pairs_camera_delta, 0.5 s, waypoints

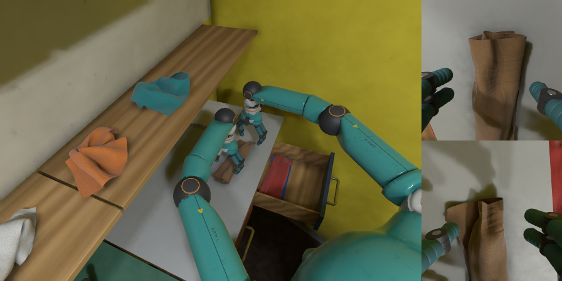R 173 -15 1085, 8 71 70, 80 37 -47, 69, tips 0 -44 145, 12 42 147, -12 42 147. L 64 92 988, 7 70 72, -80 -38 45, 81, tips 0 50 146, 12 -49 146, -12 -49 146. Base. Camera 1659, -7 -70 -71

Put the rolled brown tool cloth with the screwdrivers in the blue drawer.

R: position x=-7 y=+1 z=+6 rotation rx=+0.0 ry=-0.8 rz=-0.8 grip=+29 thumb thumb_x=+0 thumb_y=-15 thumb_z=+0 index index_x=+0 index_y=+15 index_z=+0 middle middle_x=+0 middle_y=+14 middle_z=+0 | L: position x=-1 y=+2 z=+4 rotation rx=+0.0 ry=-0.1 rz=+0.0 grip=+1 thumb thumb_x=+0 thumb_y=+0 thumb_z=+0 index index_x=+0 index_y=+0 index_z=+0 middle middle_x=+0 middle_y=+0 middle_z=+0
